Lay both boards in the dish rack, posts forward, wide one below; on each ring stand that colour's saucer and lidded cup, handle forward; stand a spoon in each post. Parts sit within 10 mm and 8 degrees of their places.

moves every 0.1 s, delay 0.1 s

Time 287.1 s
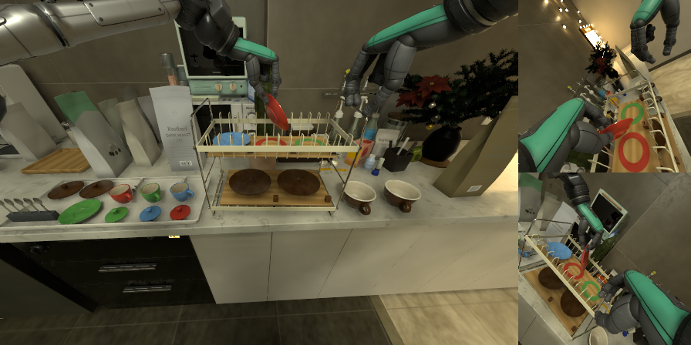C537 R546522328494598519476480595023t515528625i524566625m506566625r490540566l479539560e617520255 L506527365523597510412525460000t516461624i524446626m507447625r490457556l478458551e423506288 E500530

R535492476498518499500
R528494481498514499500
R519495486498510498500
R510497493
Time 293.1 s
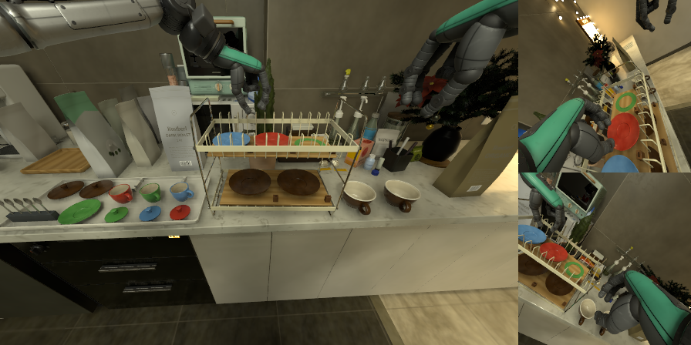C537 R561519318500599517501483599023t515528625i524566625m506566625r490540566l479539560e621522247 L495530360518598509413520455023t515472624i524435625m506435625r490460566l478461559e415505284 E500530

L464492473499481500500
L462492472499480500500e466484460
L462492473499480501500e470486459
L463493473499480501500e472494462
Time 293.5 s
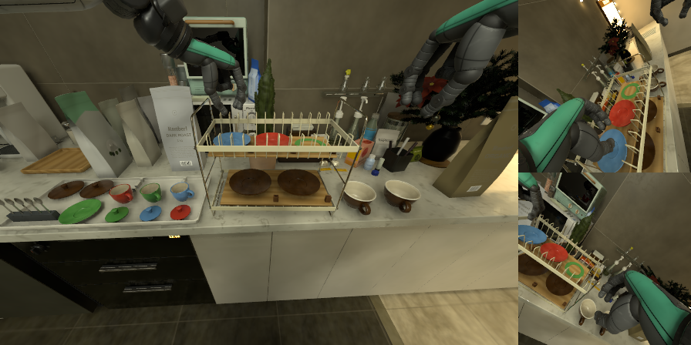C537 R561519318500598517501483598023t515528625i524566625m506566625r490540566l479539560e621522247 L481527350515598513427520434023t515472624i524435625m506435625r490460566l478461559e401500271 E500530

L463493473499480501500e471507469
L463493473499480501500e472514473
L462492474499480501500e474519477
L462492473499480501500e477522480
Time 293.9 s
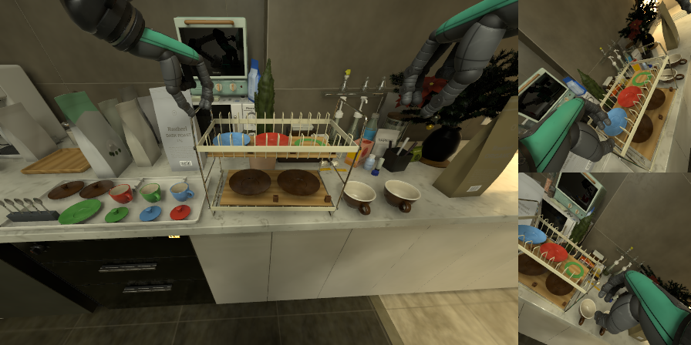C537 R561519318500598517501483598023t515528625i524566625m506566625r490540566l479539560e621522247 L466524340511598516448519417023t515472624i524435625m506435625r490460566l478461559e389501257 E500530

L462492474499480501500e480522482
L462491474499480501500e483520482
L463492474499480501500e486518484
L463492473499480501500e488517485
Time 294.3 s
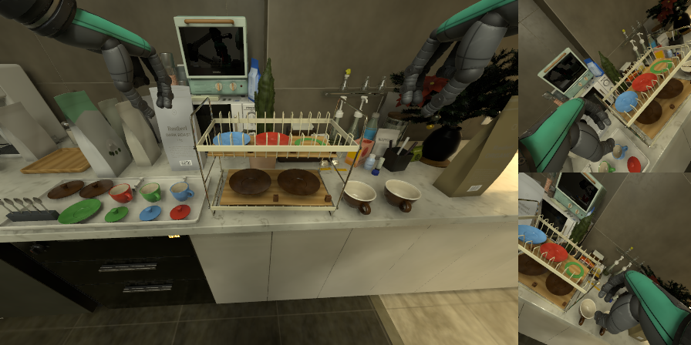C537 R561518318500598517501483598023t515528625i524566625m506566625r490540566l479539560e621521247 L451521329506598517473519405023t515472624i524435625m506435625r490460566l478461559e380510249 E500530

L464493475499481502500e490515487
L471494480499484502500e493512491
L479496486498489501500
L489497493498494501500
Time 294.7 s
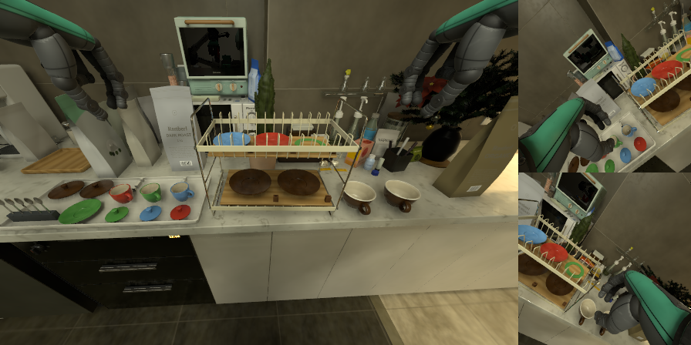C537 R561518318500598517501483598023t515528625i524566625m506566625r490540566l479539560e621522247 L438519320501598518496518402023t515472624i524435625m506435625r490460566l478461559e376517244 E500530

hold
hold
L500500500500500500500
hold
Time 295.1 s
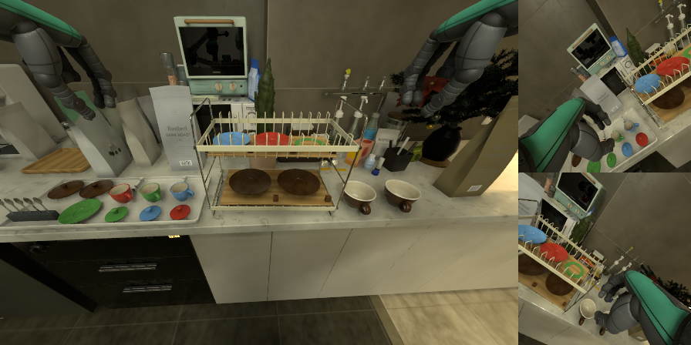C537 R561518318500598517501483598023t515528625i524566625m506566625r490540566l479539560e621521247 L436518319500599517499517401023t515472624i524435625m506435625r490460566l478461559e375517243 E500530

hold
B500501500
B500505500
B500511500
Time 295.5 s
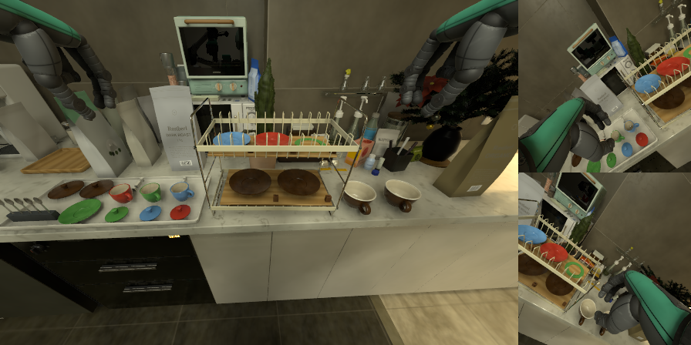C537 R561518318500598517501483598023t515528625i524566625m506566625r490540566l479539560e621521247 L436519319500599517500517401023t515472624i524435625m506435625r490460566l478461559e375518243 E500530

B500518501
B500524501
B501530501
B501535501
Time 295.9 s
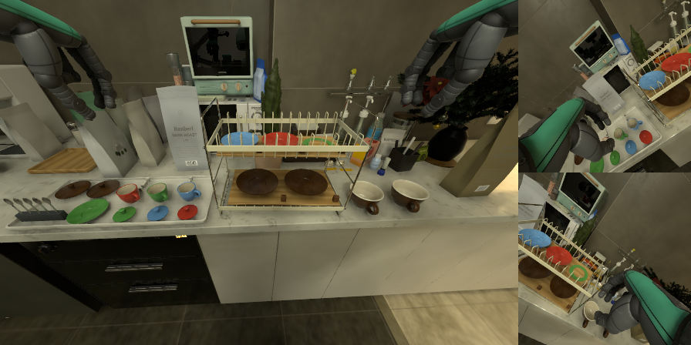C537 R561518318500598517501483598023t515528625i524566625m506566625r490540566l479539560e622522247 L436518319500599517500517401023t515472624i524435625m506435625r490460566l478461559e376517243 E500530

B501540502
B500545502
B500549502
B500553502
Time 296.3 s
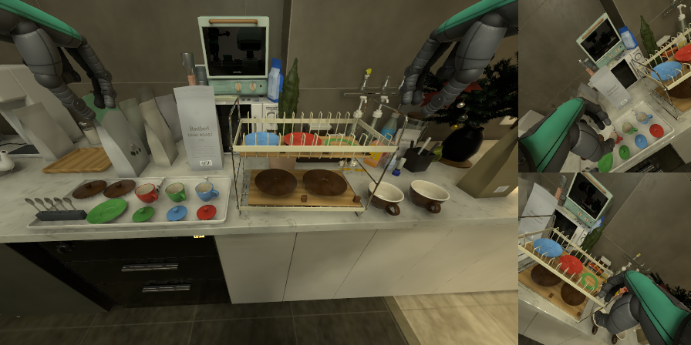C537 R561519318500598517501483598023t515528625i524566625m506566625r490540566l479539560e623521247 L436518319500599517500517401023t515472624i524435625m506435625r490460566l478461559e377517243 E500530

B501557502
B501561502
B501563503
B501565503
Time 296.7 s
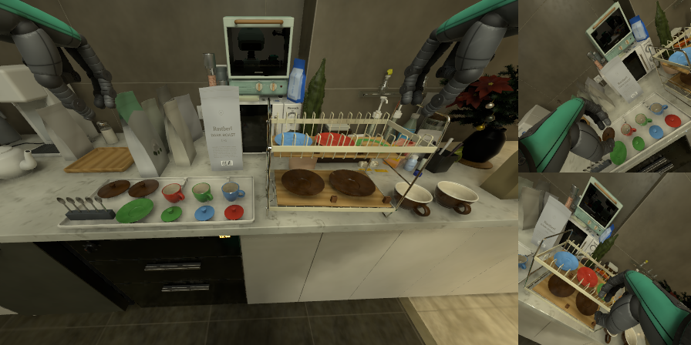C537 R561518318500598517501483598023t515528625i524566625m506566625r490540566l479539560e624522247 L436518319500599517500517401023t515472624i524435625m506435625r490460566l478461559e378517243 E500530

B501567503
B500568503
B500568503
B501567503
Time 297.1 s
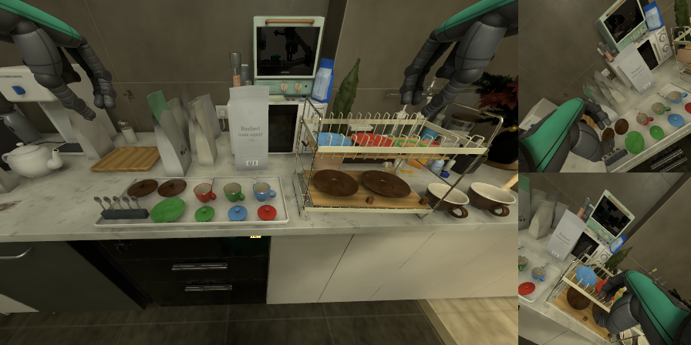C537 R561518318500598517501483598023t515528625i524566625m506566625r490540566l479539560e625521247 L436519319500599517500517401023t515472624i524435625m506435625r490460566l478461559e379517243 E500530

B501567502
B501565502
B501564502
B501561503
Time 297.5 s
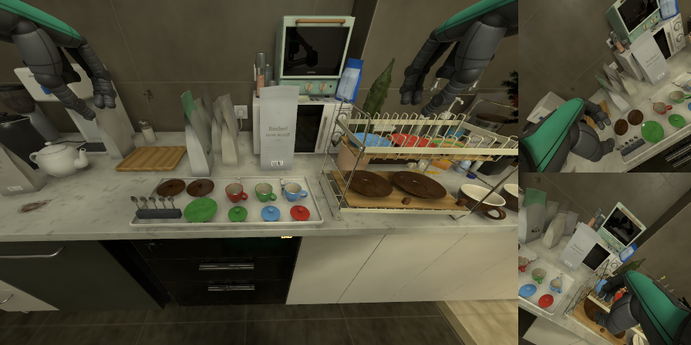C537 R561518318501598517501483598023t515528625i524566625m506566625r490540566l479539560e625521247 L436519319500599517500517401023t515472624i524435625m506435625r490460566l478461559e378517243 E500530

B500558503
B500554502
B500550502
B501546502
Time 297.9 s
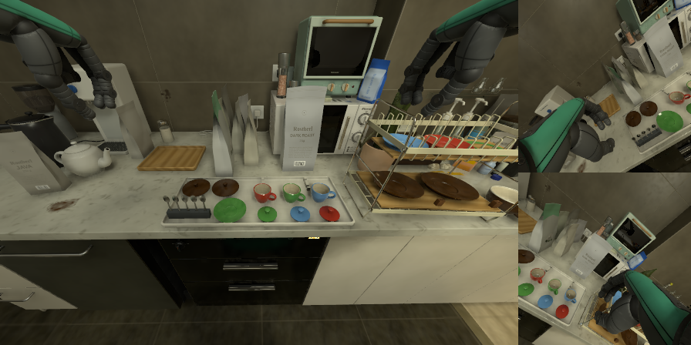C537 R561518318501598517501483598023t515528625i524566625m506566625r490540566l479539560e624521247 L436519319500599517500517401023t515472624i524435625m506435625r490460566l478461559e378517243 E500530

B501541502
B501536501
B500531501
B500525501
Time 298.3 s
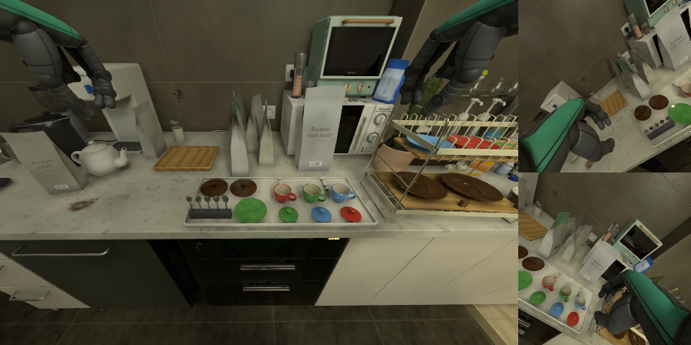C537 R561518318501598517501483598023t515528625i524566625m506566625r490540566l479539560e623521247 L436519319500599517500517401023t515472624i524435625m506435625r490460566l478461559e377517243 E500530

B500519501
B500512501
B500506500
hold
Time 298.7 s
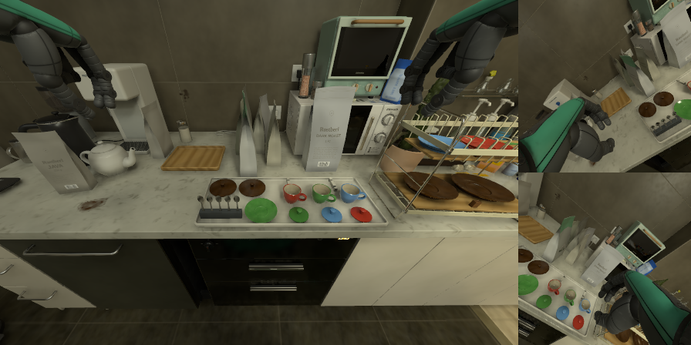C537 R561518318501598517501483598023t515528625i524566625m506566625r490540566l479539560e622521247 L436519319500599517500517401023t515472624i524435625m506435625r490460566l478461559e376518243 E500530

hold
hold
hold
hold
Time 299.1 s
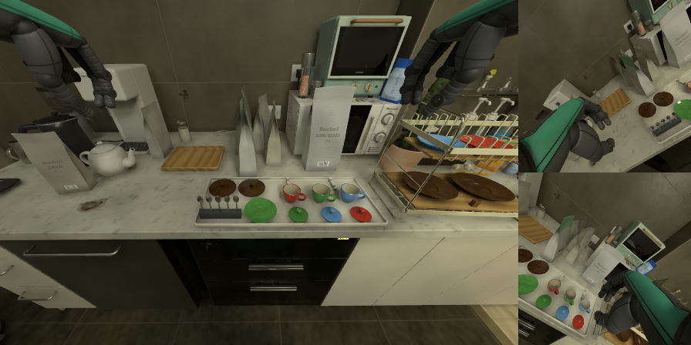C537 R561518318500598517501483598023t515528625i524566625m506566625r490540566l479539560e621521247 L436518319500599517500517401023t515472624i524435625m506435625r490460566l478461559e375517243 E500530

R491510506500496500500t500504500i500496500m500496500 L508512502502503499500t500502500i500498500m500498500
R484522512499493500500t500505500i500495500m500495500 L519525505504506499500
R476534519499489499500t500505500i500495500m500495500 L528536510506508498500
R472538522499487499500t500505500i500495500m500495500 L530539516508509498500
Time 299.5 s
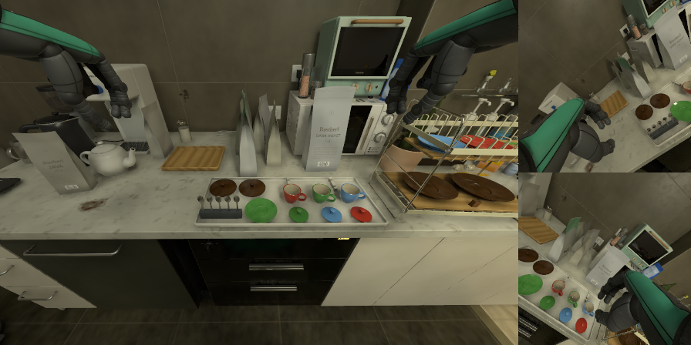C537 R557524321500599517495483598015t515532625i524562625m506562625r490540566l479539560e621522248 L440525321502598520495521402026t515473624i524433625m506433625r490460566l478461559e375519243 E500530

R469540523499486500500t500505500i500495500m500495500 L530540523508510498500
R469540522499487500500t500505500i500495500m500495500 L529539529507510497500
R469540523499487500500t500505500i500495500m500495500 L529538531507509497500
R470541523499486500500t500505500i500494500m500495500e491505519 L530538529507509497500e507499519
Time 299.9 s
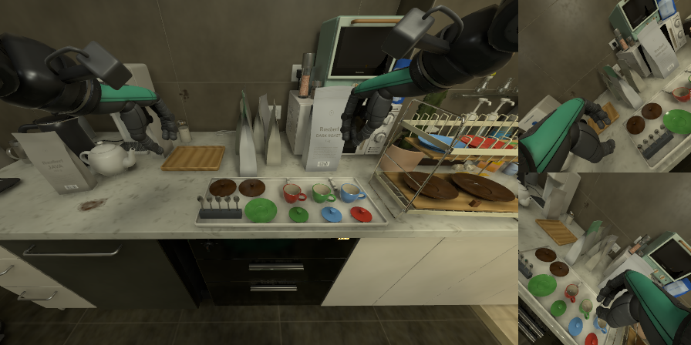C537 R545540330498599514476485596003t515537625i524556626m506556625r490540566l479539560e619525254 L453540330508595529483530406026t515474624i524433625m506433625r490460566l478461559e375523246 E500530

R470541523499486500500t500505500m500496500 L532539525508509498500
R470540523499486500500t501511497i499494498m500495498r500500499l500500499 L534540520508509498500
R469540523499486500500t503524489i497488494m499488493r500500497l500500498 L536542514508510497500
R469541523500486500500t503527487i496487494m499487493l501500497 L536544509508511497500
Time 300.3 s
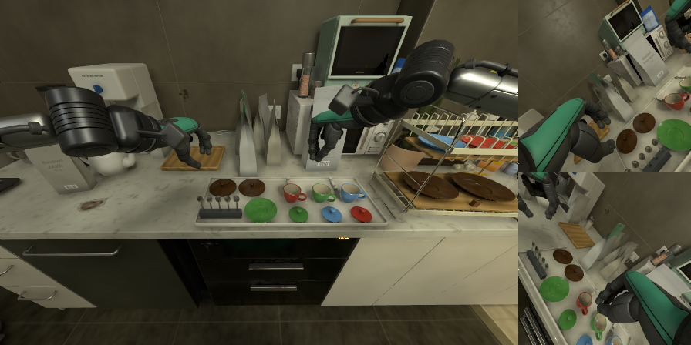C537 R532556339496599511458488590000t515543624i524551625m507551625r490540566l479539559e615528263 L466556340515592537473540412026t515474624i524433625m506433625r490460566l478461559e378523255 E500530

R470541523500487500500t502518492i497491496m498491495r500500497l501501497 L535545502508511497500
R470540523499487500500t501508496i499495498m500496498r500500497 L534544495509510497500
R469540523499486499500t501499500i501498500m503502501r500500497l500500498e476511526 L532543486509510497500e508523518
R469540523499486499500t500499500m501501501r500500497l500500498e473512526 L528541479508510497500
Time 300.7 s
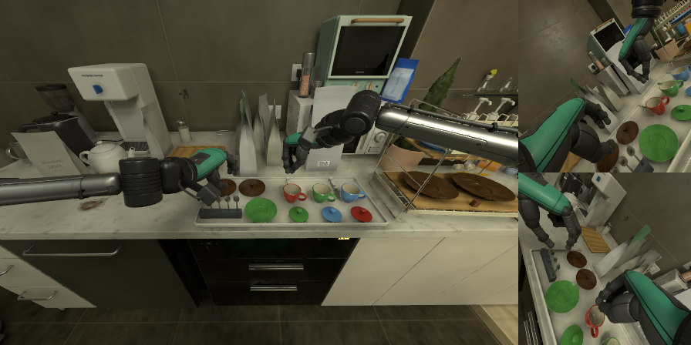C537 R520573348494599508442490581000t515546623i524551625m505549624r490540562l479540556e608533274 L480574340524586544462550422026t515474624i524433625m506433625r490460566l478461559e382529264 E500530

R470539523500487500500r500501498l500500498e471514525 L521533479506508498500
R471538522500488500500t499501499i499498499l500501499 L515523484505506498500
R476531517500490500500r500502500 L508512492
R483522513500492500500m500501500l500500501
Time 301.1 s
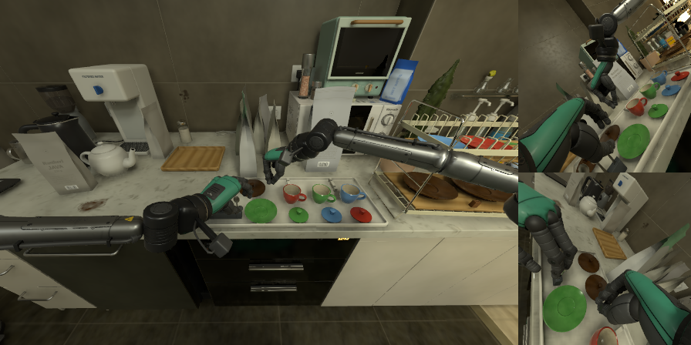C537 R507590357494600506427492568000t516543623i524551626m506549625r490541560l479540554e594540286 L489587333531582548456557431026t515474624i524433625m506433625r490460566l478461559e384539269 E500530

R491511507
hold
R500500500
hold
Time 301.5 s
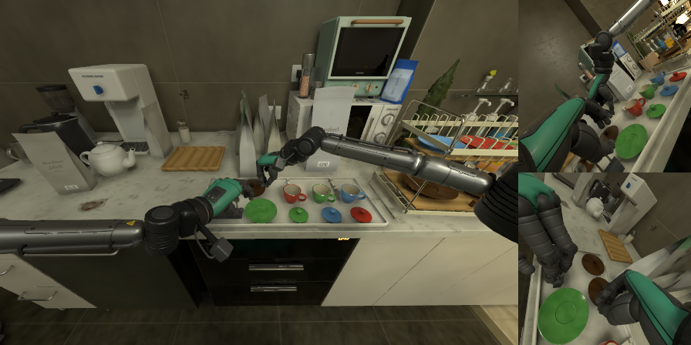C537 R505593359494600506424492565000t516544623i524551626m505550625r490542560l478540555e591542287 L489587333531582548456558431026t515474624i524433625m506433625r490460566l478461559e384539269 E500530

hold
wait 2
R503514499
R505529499
R505540499499499501500
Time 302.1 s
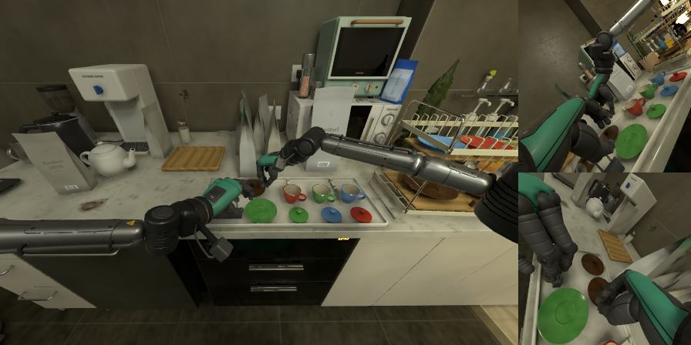C537 R505595359494600506425491565000t516544623i524551626m505550625r490542560l478540555e591543287 L489587333531582548456558431026t515474624i524433625m506433625r490460566l478461559e384539269 E500530

R504537500e500513499
R502529500500500500500
R501519500
R500511499 L500499499
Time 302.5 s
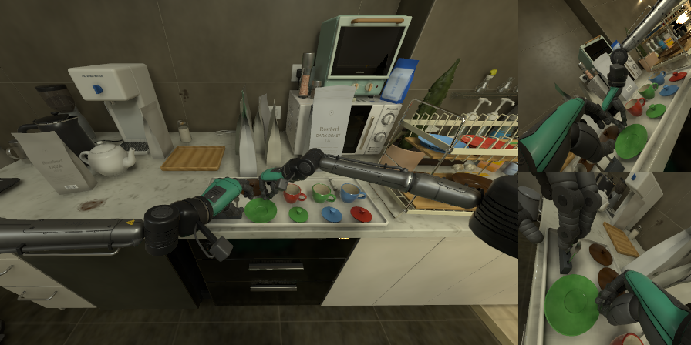C537 R507609359493600505424492565000t516544623i524551626m505550625r490542560l478540555e591548286 L489586333531582548456557431026t515474624i524433625m506433625r490460566l478461559e384539269 E500530

R500508499
Rt500501499
hold
hold
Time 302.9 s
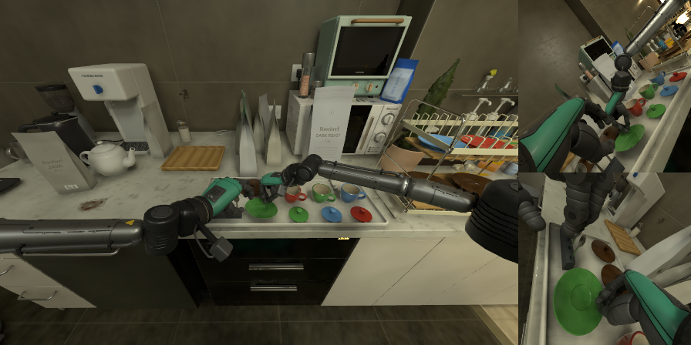C537 R507612359493600505424492565000t516543623i524551626m505550624r490542560l478540555e591550287 L489586333531582549456558431026t515474624i524433625m506433625r490460566l478461559e384539269 E500530

hold
R500500500 L503512504
L506524508
L510537511
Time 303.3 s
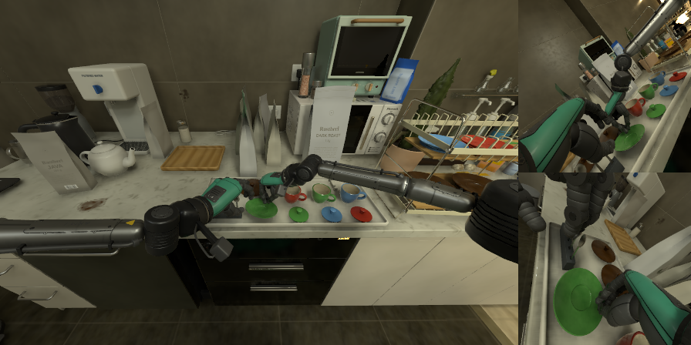C537 R507612359493600505424491565000t516543623i524551626m505550624r490542560l478540555e591550287 L489587334531582549456558431026t515474624i524433625m506433625r490460566l478461559e384540269 E500530

L511540513500501500500e517520517
L510536512
L508527511
L507520510
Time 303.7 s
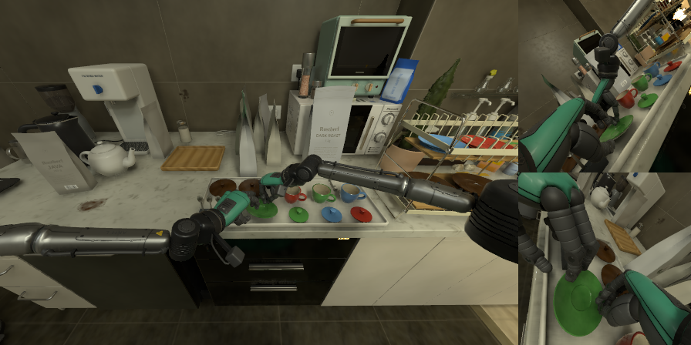C537 R507613359493600505424491565000t516543623i524551626m505550624r490542560l478540555e591550286 L493603338531582548456557431026t515474624i524433625m506433625r490460566l478461559e390548275 E500530

L506516509
L503509505
hold
Ri499498499 L500502500t501504501
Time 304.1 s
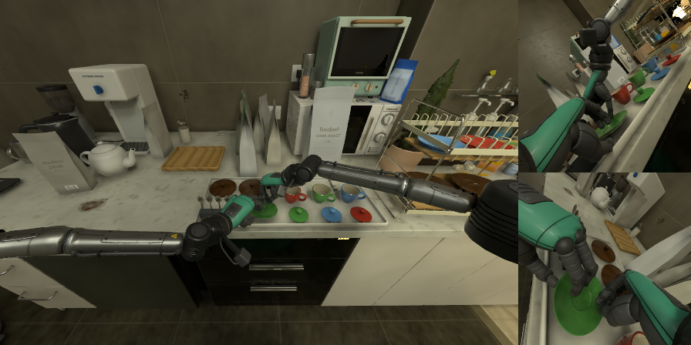C537 R507613359493600505424491565000t516543623i524551626m505550624r490542560l478540555e591550287 L496609342531582548456558431023t514470624i524433625m506433625r490460566l478461559e394552278 E500530

Lt501505501
Lt501506501
Lt501498501i500505500m500505500
hold
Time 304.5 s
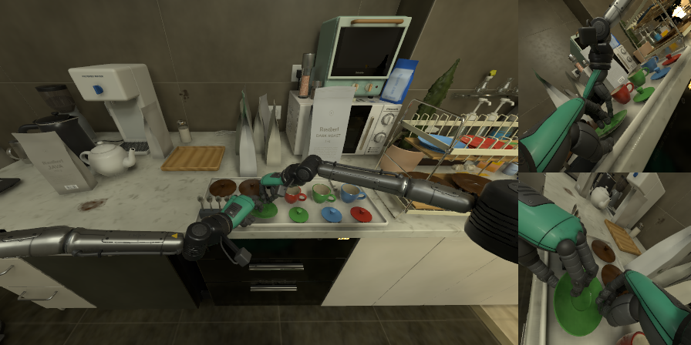C537 R507613359493600505424491565000t516543623i524551625m505550624r490542560l478540555e591550287 L496609342531582548455558431023t514470624i524433626m506433625r490460566l478461559e394552278 E500530

Lt501498501i500506500m500505500
Lt500497500i500506500m500505500
Lt500496500i500506500m500505500
Lt500496500i500506500m500505500
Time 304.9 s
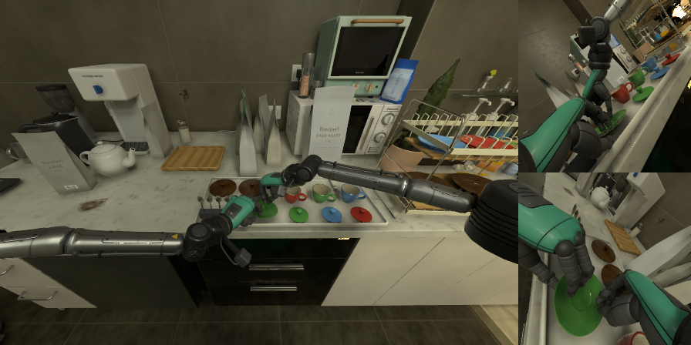C537 R507613359493600505424492565000t516543623i524551625m505550624r490542560l478540555e591550287 L496610342531582548455557431011t515466624i524441626m506440625r490460566l478461559e394552278 E500530

Lt500496500i500506500m500505500
Lt500496500i500505500m500505500
Lt500496500i500501499m500505500
Lt500497499i499504499m500502499
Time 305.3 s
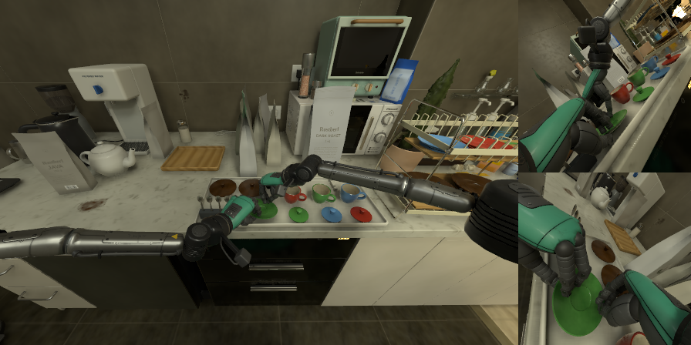C537 R507612359493600505424491565000t516543623i524551625m505549624r490542560l478540555e591550287 L496609342531582548456558431003t515463625i524445627m506445626r490460566l478461559e394552278 E500530

Lt501491497i498506498m500503498r500500498l501500499
Lt502486494i498509497m499506496r500500497l501500497
Lt502485494m499507496r500500497
Lt502486495r500500497l501500497
